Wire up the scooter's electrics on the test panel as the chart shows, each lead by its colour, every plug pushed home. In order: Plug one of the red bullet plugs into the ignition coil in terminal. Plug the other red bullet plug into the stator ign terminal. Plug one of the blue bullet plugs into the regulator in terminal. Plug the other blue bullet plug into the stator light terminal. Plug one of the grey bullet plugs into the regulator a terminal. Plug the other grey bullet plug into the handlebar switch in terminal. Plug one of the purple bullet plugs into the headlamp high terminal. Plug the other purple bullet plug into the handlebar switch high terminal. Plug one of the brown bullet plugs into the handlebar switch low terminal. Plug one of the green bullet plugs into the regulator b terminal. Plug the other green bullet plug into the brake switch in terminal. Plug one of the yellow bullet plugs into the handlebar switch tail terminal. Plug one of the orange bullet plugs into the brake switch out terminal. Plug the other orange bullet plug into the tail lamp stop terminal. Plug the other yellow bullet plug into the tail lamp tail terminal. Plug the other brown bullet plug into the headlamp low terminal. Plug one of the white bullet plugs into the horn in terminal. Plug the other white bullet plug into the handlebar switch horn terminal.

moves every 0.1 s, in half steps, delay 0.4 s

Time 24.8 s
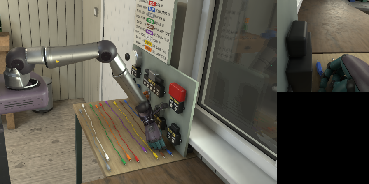C523 R544684521551586493498493400000t518533604i521545604m506544571r490540563l479539557e468572532

R485458494t500502499i501497498m500500497l500501498
R487468493t500503499i501496497m500500497r500501498l500501498
Rt500504498i500498498m500500497l500501498
Rt501505498m500501498r499501499
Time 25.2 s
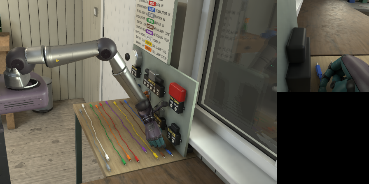C523 R544681521551586493498493400000t518535605i520546606m506544568r490540560l479540554e468570532

Rm500501498r499501499l500501499
R494496501500498500500t500499500i500501500m500501498r500501498l500501499
R479488506500494502500t500498501i500502501m500500501r500502500l500500501
R459480514501490506500m500499503r500501502
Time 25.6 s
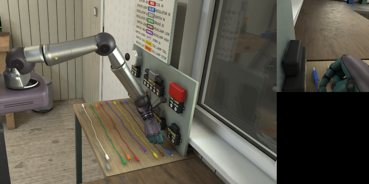C523 R542676520551586493498493400000t518536605i520547606m507544563r490541557l478541552e467564531

R438470525499484508500i499500500m500499504r500500503l501499503
R421464531499480510500t500504498i500497498m500499503r500499502l501499502
R407456536499476512500t500506497i501495497m500500501r499500500l501500500
R398452539499474514500i501495497m500501498r500501498l500501498
R392452546500472516500t500501499i500498499m500500497
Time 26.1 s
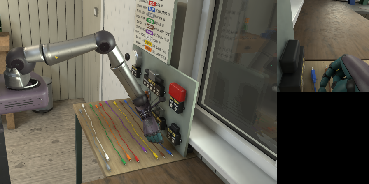C523 R540675521550586494500493400000t518535606i520549607m507545564r490543557l478541552e466561531

R391462552500472516500t500498501i499502501m500501498r500501498
R398478565500472516500m500500501r500499500l500499501
R408500578500472516500m500500503r500499502
R423522591498472516500t500501499i500499499m500499503r500499503l501499502
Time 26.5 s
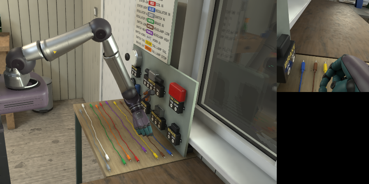C523 R525669526545589500513493401000t518537605i520548606m507544566r490542558l479541553e461548533

R438540595498472516500t501505498i501496497m500500501r500500501
R450556594500472516500t501506498i501495497m500500499r500501499l500500499
R461562585499476514500t501504498m500501497r500501497l500501498
R471568563501482510500t500498501i500501501
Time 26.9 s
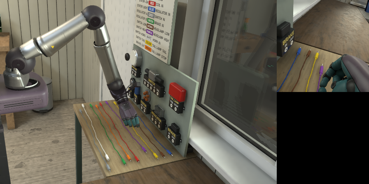C523 R508664537537593506530494405000t518535606i520549607m507544565r490542558l478541553e454538536

R480566542501490506500m500500499r500500499
R490556521m500499502r500499501l500500501
R495542509500498502500t500499500i500501500
R498524500t500498500i499505501m500500504r500499502l501499503
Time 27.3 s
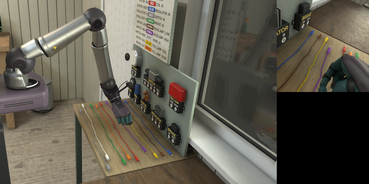C523 R498672552527596510545497411000t518537605i520548606m507544565r490542558l478541552e455543543

Rt500496501i498511501m499500506r500499506l500499503
Rt500495501i498514501m499499507r500500505l500498505
Rm500499504r500500504l500500503
Rm500500502l500500503
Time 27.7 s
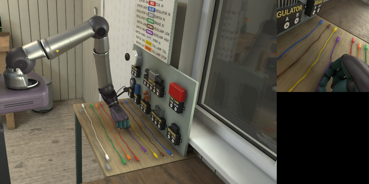C523 R496682558524597511549498413000t518535606i520549607m507544565r490542558l478541552e458551548

Rm500501502r500500502
hold
R498494500m500500501r500499501
R498482500r500499501l501499501
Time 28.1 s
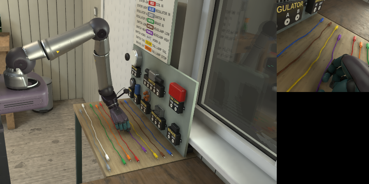C523 R496684558523597511549498413008t518530606i518563608m506543572r490541563l478539557e458552548

R498464500
R500440498
R500430498
R500446498
hold
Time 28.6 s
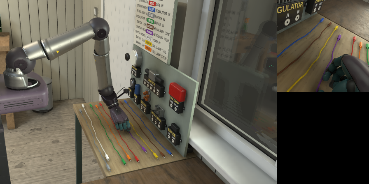C523 R496683558523597511549498413010t518529606i518565608m506543574r490540565l478540559e458551548

hold
hold
R514498480502508496500t499498500i499502500
R528496463501516492500t499492500i499507500
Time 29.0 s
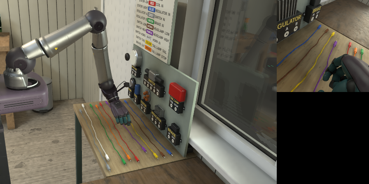C523 R496673558523597511549498413010t518529606i518565608m506543574r490540566l479539560e455543546

R550494438501526486500
R562494423500532482500
R573494410502538478500
R580492403502542478500
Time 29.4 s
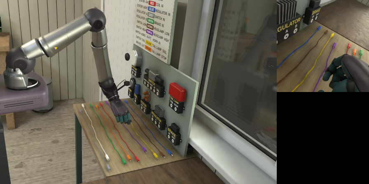C523 R496672558524597511549498413010t518529606i518565608m506543574r490540566l479539560e454542545

R584492399501544476500
R586492398501546476500
R584492397501546476500
R584494401501544476500
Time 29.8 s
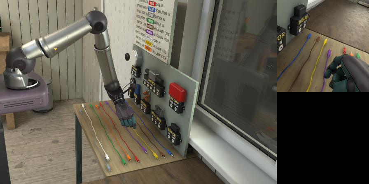C523 R506672546534594507533495406021t517521606i517572608m506543574r490540566l479539560e457544542

R580496405500542478500
R576502416500538480500
R562516435501526486500
R546528457501514492500
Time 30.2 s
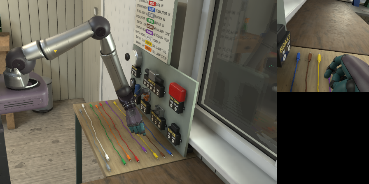C523 R521670530547588497507493400021t517521606i517572608m506543574r490540566l479539560e461549536

R526526479
R511514491500502498500
R502504498
hold
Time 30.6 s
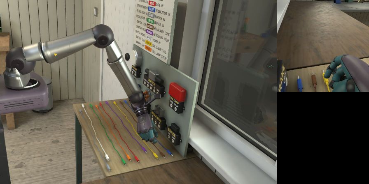C523 R534671515555583486484494401021t517521606i517572608m506543574r490540566l479539560e465557531

hold
hold
R481488494t500505500i500495500
R464476486500502500500
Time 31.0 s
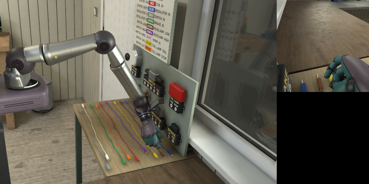C523 R538674512556582485481495402021t517521606i517572608m506543574r490540566l479539560e466562530

R446468482502510504500i500495500
R436468481503522508500t500502500i500497500
R432476483505534512500t500502500
R432482485505542514500t500502500
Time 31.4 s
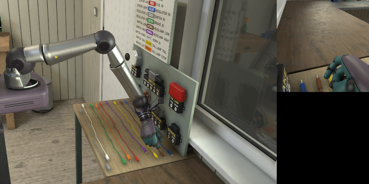C523 R537674512556582485482495402017t517524607i517569608m506543574r490540566l479539560e466562530

R432486485506544515500t500499499i500498499
R432488485506546517500t501502499i501495498m500500498r500500498l500500498
R432488485506546517500t501500500i500499500m500501500r499500500l500501500
R434488485506546515500t500503499i500498499m500500499r500500499l500500499
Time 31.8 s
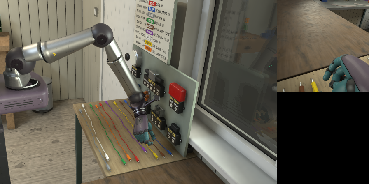C523 R527669509550584480470495405012t517527607i517566608m506543574r490540566l479539560e464555528

R434490485506546515500t500500501i500502501m500500501r500500501l500500501
R438496482506544515500m500500501
R454512479505534512500
R472528479503522508500
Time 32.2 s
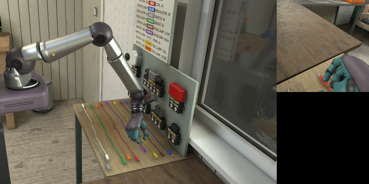C523 R515667506536589471447494416010t518529606i518563607m506544573r490540565l479539559e464553524

R488528483
hold
hold
hold
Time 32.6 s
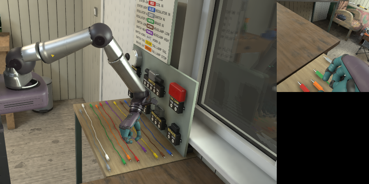C523 R505667503522592467429492430010t518529607i518564608m506544574r490540566l479539560e464553519

R505510491
R512524483
R519538474
R519546474
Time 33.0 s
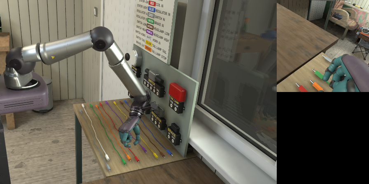C523 R505671501520592467427491432010t518529607i518564608m506544574r490540566l479539560e465556518

R516546478
R510544485
R505536491
R500528496
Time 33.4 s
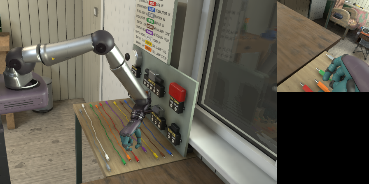C523 R507675498520592467427491432010t518529607i518564608m506544574r490540566l479539560e466559517

R500518498
R498512500
R498506500
hold
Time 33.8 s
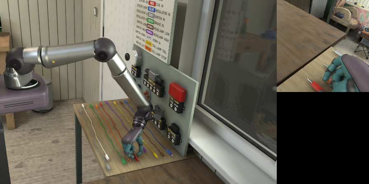C523 R509682496520592467427491432010t518529607i518564608m506544574r490540566l479539560e468568516

Rt499505500i500495500
hold
Ri500495500
Rt500502500i501495500
